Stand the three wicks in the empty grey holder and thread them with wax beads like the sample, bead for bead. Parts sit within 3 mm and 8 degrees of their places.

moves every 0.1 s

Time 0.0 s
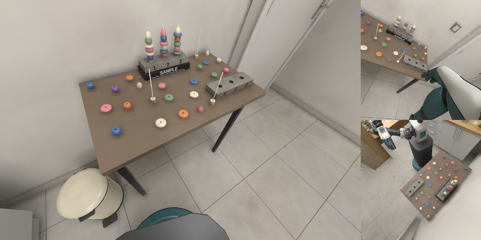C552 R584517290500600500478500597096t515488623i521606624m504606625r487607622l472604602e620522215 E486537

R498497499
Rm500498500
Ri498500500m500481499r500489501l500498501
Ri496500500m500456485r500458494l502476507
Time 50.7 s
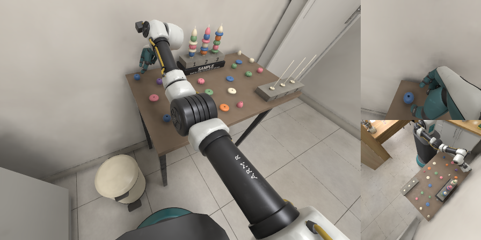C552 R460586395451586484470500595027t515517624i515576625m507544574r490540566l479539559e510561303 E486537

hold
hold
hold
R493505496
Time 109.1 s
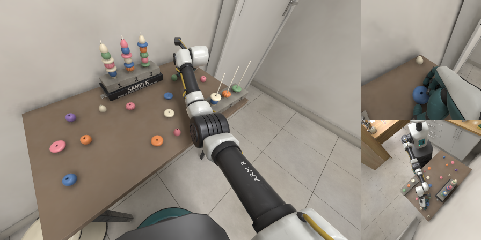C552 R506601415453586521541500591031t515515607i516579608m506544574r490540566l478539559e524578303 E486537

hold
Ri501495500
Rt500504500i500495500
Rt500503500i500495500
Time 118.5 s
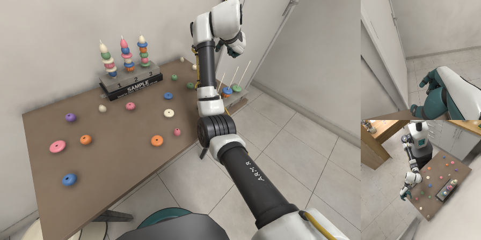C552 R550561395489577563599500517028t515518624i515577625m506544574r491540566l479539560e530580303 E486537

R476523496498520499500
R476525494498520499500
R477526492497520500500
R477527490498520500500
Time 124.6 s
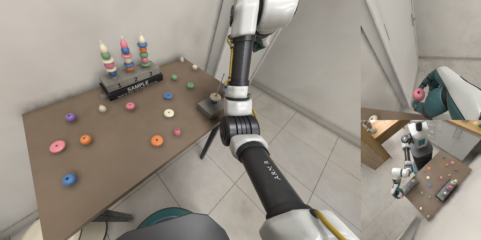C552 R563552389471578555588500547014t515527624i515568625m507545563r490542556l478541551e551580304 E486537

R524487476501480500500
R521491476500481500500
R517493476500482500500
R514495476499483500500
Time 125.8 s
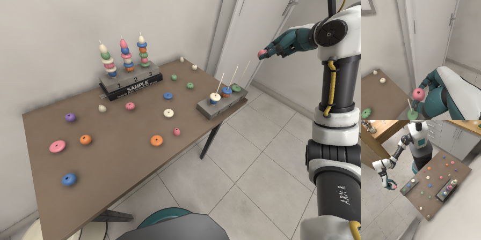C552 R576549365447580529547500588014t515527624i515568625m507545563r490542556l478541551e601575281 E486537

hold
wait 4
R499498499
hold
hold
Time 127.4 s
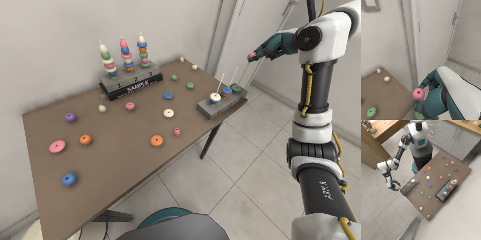C552 R569553367447580528547500588014t515527624i515568625m507545563r490542556l478541551e594581285 E486537

R499518499
R499526499
R499535499
R499540498
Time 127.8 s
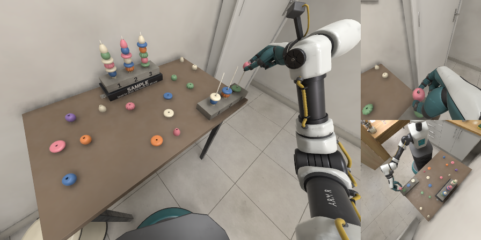C552 R569563367447580528547500588014t515527624i515568625m507545563r490542556l478541551e600584277 E486537

R500542498
R499539499
R499531499
R499522499
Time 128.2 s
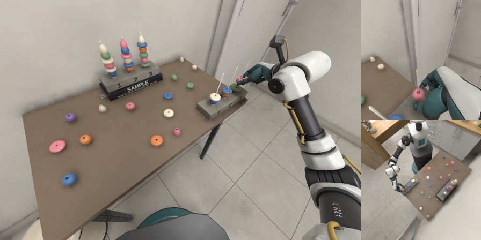C552 R568579367447580528547500588014t515527624i515568625m507545563r490542556l478541551e605587267 E486537

R500512499500500500500
R500504499
R499500499
hold
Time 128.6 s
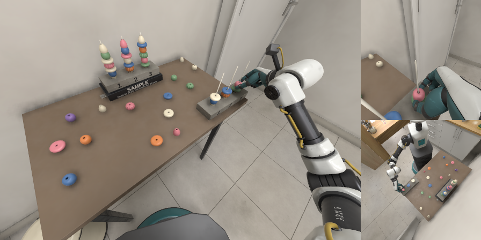C552 R569583367447580528547500588014t515527624i515568625m507545563r490542556l478541551e606588265 E486537

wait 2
Rt501505499i501495499r500501500
Rt500499500i500499500r500500499
Rt500498500i500502500r500499500
Rt500496500i500504500r500499500
hold
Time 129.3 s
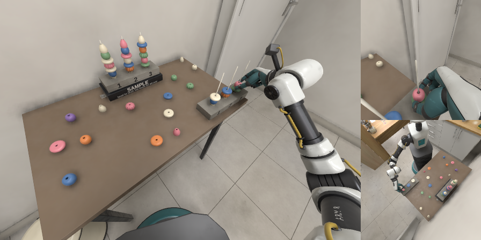C552 R568583367447580528547500588018t515525624i515570625m507545563r490541556l478541551e606588265 E486537

Rt500497500i500502500m500500501r500500501l500500501
Rt500498500m500499505r500499502l500500503
Rt500498500m500500506r500500505l500499503
R500493498t500497500i500502500m500500506r500499504l501498505
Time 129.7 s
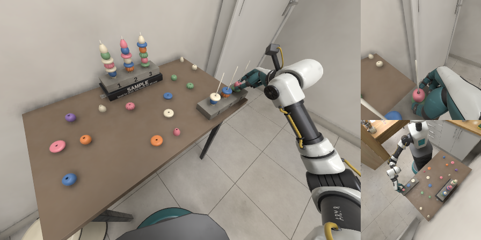C552 R568583367447580528547500588021t515522624i515572625m507544567r490540559l478541554e606588265 E486537

R500484498t500497500m500500506
R500472498t500496500i500504500r500501504l500500503
R500462497500501500500m500499503r500501504l500500502
R500455497500503500500
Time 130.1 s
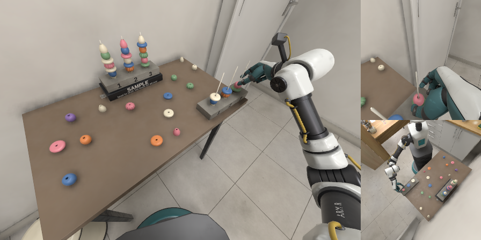C552 R569574367447580529547500588027t515518624i515576625m507544573r490541564l478540558e605585269 E486537

R499451498500504500500r500500502l501500501
R495453502500504500500r500499501l501500501
R490460508500504500500
R482470517500504500500
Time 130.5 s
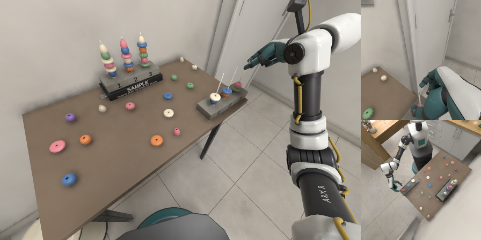C552 R568557368448579531552500586027t515517624i515576625m507543574r490540566l479539559e592584285 E486537

R474479526500504501500
R466488534501505500500
R461497539500506499500
R458506541500507498500
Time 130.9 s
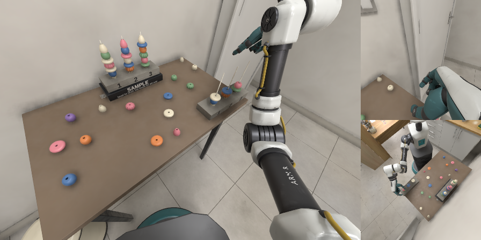C552 R556552381449579535557501582028t515517624i515576625m507543574r490540566l479539559e563582301 E486537

R458514542499508498500
R460522540499510497500
R463528537498512496500
R467535535498513496500
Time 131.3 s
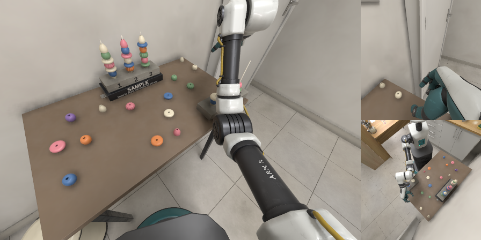C552 R541559397456582538566501575028t515517624i515576625m507543574r490540566l479539559e540579305 E486537

R471540534498513497500
R478544532499512498500
R485544528500511499500
R492539522501508500500
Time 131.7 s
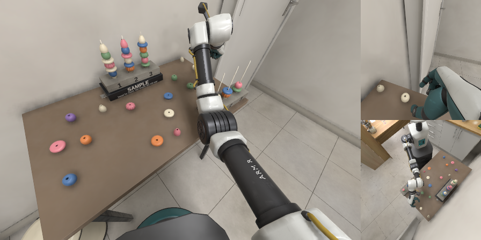C552 R532576410465584542577501563028t515517624i515576625m507543574r490540566l479539559e529577304 E486537

R496529516502506500500
R498519510
R499510505501502500500
R500504501
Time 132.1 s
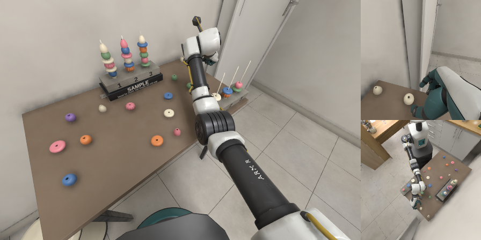C552 R531585415467583545581500559028t515517624i515576625m507543574r490540566l479539559e528577304 E486537

hold
hold
hold
R495505504
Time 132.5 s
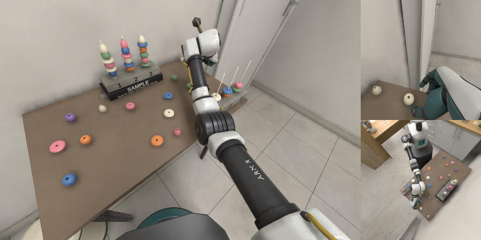C552 R532585415467583545581500559028t515517624i515576625m507543574r490540566l479539559e528577304 E486537

R491512510
R489518512
R491519510
R494517507
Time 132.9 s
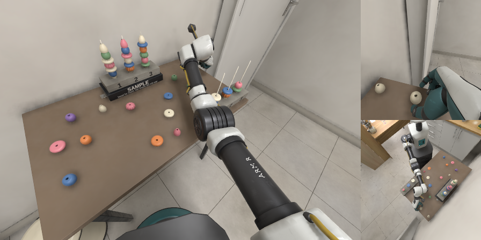C552 R528593421467583545581500559028t515517624i515576625m507543574r490540566l479539559e527573305 E486537

R496513504501500500500
R498507501t501505500i501496500
R499503499t500503500i500497500
Rt500504500i500496500
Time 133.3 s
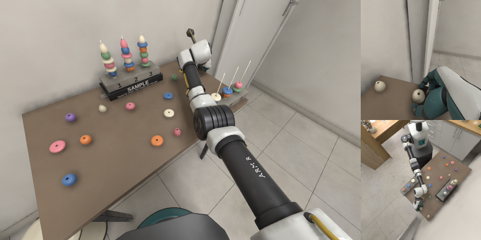C552 R527597422467583545581500559023t515520624i515574625m507543574r490540566l479539559e526572305 E486537

Rt500499500i500501500
Rt500504500i500496500
Rt500499500i500501500
hold
Rt500498500i500502500
hold
R500497497
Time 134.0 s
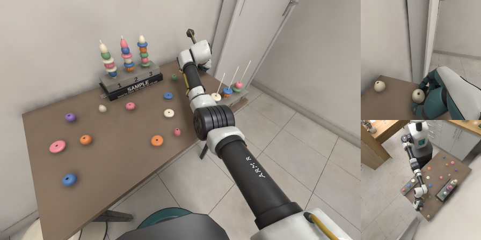C552 R527597422467583545581500559023t515520624i515574625m507543574r490540566l479539559e526572305 E486537

hold
hold
hold
Rt500505500i500496500
hold
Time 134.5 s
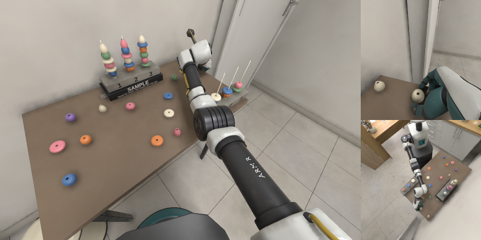C552 R528597422467583545581500559020t515522624i515572625m507543574r490540566l479539559e526573305 E486537

Ri500496500
Rt500504500i500496500
Ri500496500
Rt500504500i500496500
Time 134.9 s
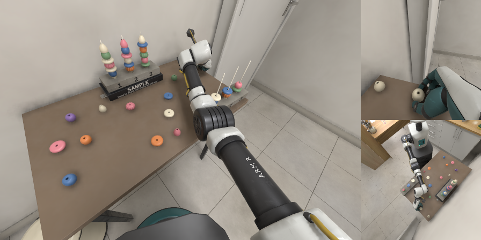C552 R528597422467583545581500559015t515526624i515569626m507543574r490540566l479539559e527573305 E486537

Rt500502499i500497499
Rt501507498i501493498m500500498r500501498l500500498
Rt501511497i501490497m500500497r500500497
Rm500500497r500500497l501500497
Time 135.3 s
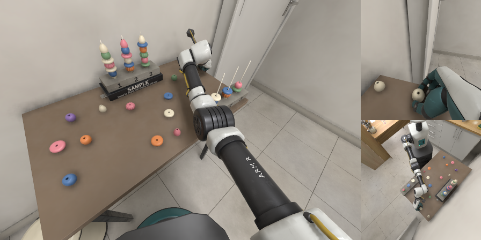C552 R528597422467583545581500559014t515526624i515567625m507543572r490540564l479539558e527573305 E486537

R501492497i501490498m500500497r500500497
R504482496498501499500m500500497r500500497l501500498
R511469494496502497500m500500497r500500497l500500498
R519458492494504496500m500500497r500500497l500500498
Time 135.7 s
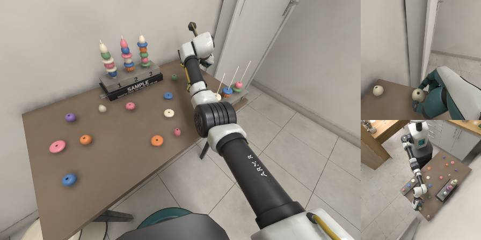C552 R530589420470585543582500557014t515526624i515567625m507543568r490540560l479539555e527570306 E486537

R527453489493504495500
R533451487492505494500m500500497r500501497l500501498
R537454486493504495500
R541457484493504496500
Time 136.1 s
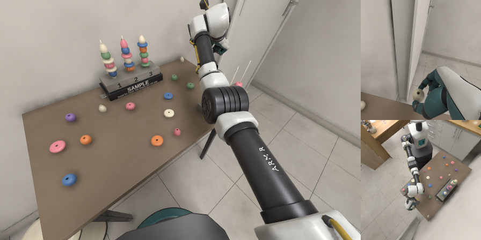C552 R544572416478591536585500552014t515526624i515567625m507543565r491541557l479540553e530558309 E486537

R544462482495504497500m500501498r499501499l500501499
R547466481497503497500
R549473479499502499500
R551478478t500511498m500501499r500501499l500501499
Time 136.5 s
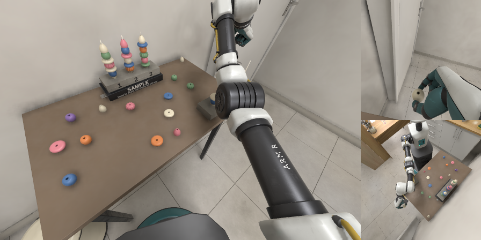C552 R563560408481592533587500549014t515526624i515567625m507544563r490541557l478541552e539555310 E486537

R552482476501501501500
R552484475503501501500
R552487473504501502500
R553488471504502502500
